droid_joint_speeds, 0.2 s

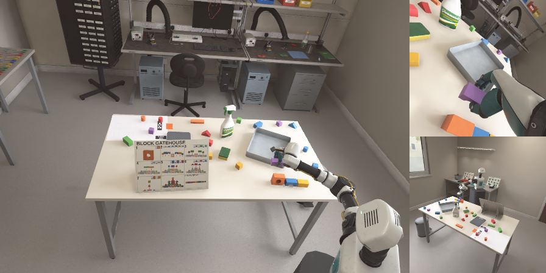R joints 18 71 98 37 -89 69, 450 -626 125, 0 0 -100, 42 -91 0, 31, tips 15 23 124, 24 68 126, 7 68 125, -10 42 56, -22 42 51. Torso joints 230. Base. Camera 418 684 1256, 29 -72 -63, -89 -45 10

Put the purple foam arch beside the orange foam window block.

[0.00, 0.00, -0.01, 0.00, 0.01, 0.00, 0.84, 0.000, 0.000, 0.000, 0.000, 0.000, 0.000, 0.000, 0.000, 0.000, 0.000, 0.000, 0.000, 0.000, 0.000, 0.000, 0.000, -0.055, 0.066, 0.06]
